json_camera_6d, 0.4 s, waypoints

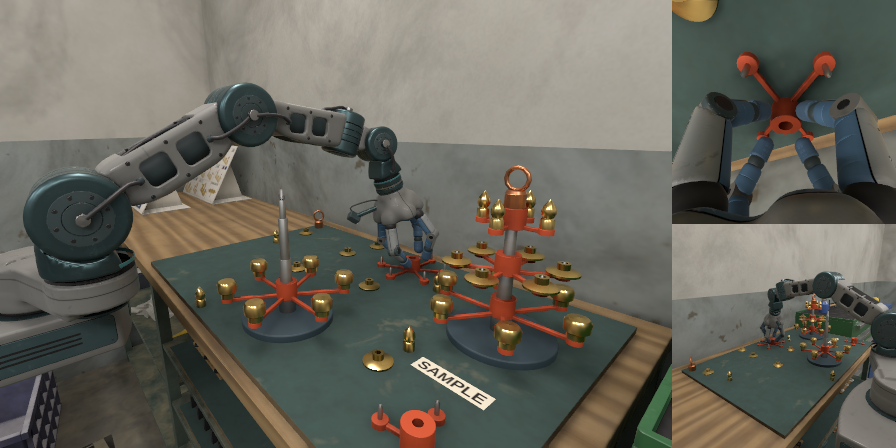R 174 68 828, 35 89 30, 54 -45 71, 45, tips 0 -32 157, 31 0 158, 0 32 157, -31 0 158. Base. Camera 339, -1 -96 -26
{"arm": {"position": [0.174, 0.068, 0.828], "rotation": [-0.761, 0.090, 0.642, 0.543, -0.454, 0.707], "gripper": 0.045, "thumb": [0.000, -0.032, 0.157], "index": [0.031, 0.000, 0.158], "middle": [0.000, 0.032, 0.157], "ring": [-0.031, 0.000, 0.158]}, "base": [0.000, 0.000, 0.000]}

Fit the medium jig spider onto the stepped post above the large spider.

{"arm": {"position": [0.173, 0.078, 0.831], "rotation": [-0.763, 0.083, 0.641, 0.542, -0.459, 0.704], "gripper": 0.034, "thumb": [0.000, -0.026, 0.157], "index": [0.024, 0.000, 0.158], "middle": [0.000, 0.026, 0.157], "ring": [-0.024, 0.000, 0.158]}, "base": [0.000, 0.000, 0.000]}
